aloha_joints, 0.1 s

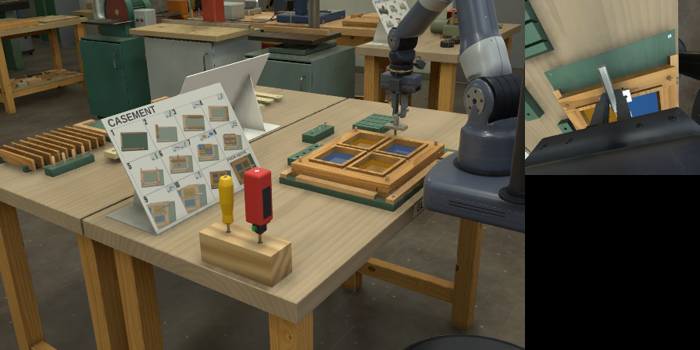R joints 31 29 101 0 49 -121, 392 -199 131, 0 0 -100, -100 1 0, 14. Torso joints 571. Base. Camera -336 1410 642, 57 -73 -38, -80 -60 -4
[0.541, 0.514, 1.771, 0.001, 0.860, -2.107, 0.13, 0.571, 0.000, 0.000, 0.000]

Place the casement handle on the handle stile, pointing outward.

[0.542, 0.526, 1.768, 0.002, 0.852, -2.108, 0.00, 0.571, 0.000, 0.000, 0.000]
